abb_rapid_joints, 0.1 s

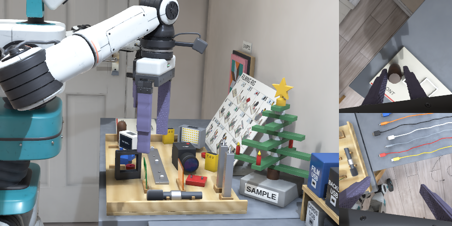R joints 130 82 -103 118 -72 111 -117, 330 -389 253, 0 0 -100, -42 -91 0, 128. L joints 94 66 -107 39 -79 83 -159, 453 669 75, 0 0 -100, 74 -67 0, 41. Torso joints 388. Base. Camera 168 -1322 535, 20 95 -24, 98 -19 5
T_ROB_R: MoveAbsJ [130.4,82.3,-103.4,117.7,-72.2,110.9,-117.0], vmax, fine, tool0;
T_ROB_R: g_MoveTo 128.0;
T_ROB_L: MoveAbsJ [94.0,65.6,-106.9,39.5,-78.6,82.7,-159.2], vmax, fine, tool0;
T_ROB_L: g_MoveTo 40.9;
Set_torso [388.4];
Set_base [0.0,0.0,0.0];

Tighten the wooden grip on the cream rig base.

T_ROB_L: MoveAbsJ [94.1,65.9,-107.0,39.8,-78.7,82.7,-156.8], vmax, fine, tool0;
Set_base [0.0,0.1,0.0];
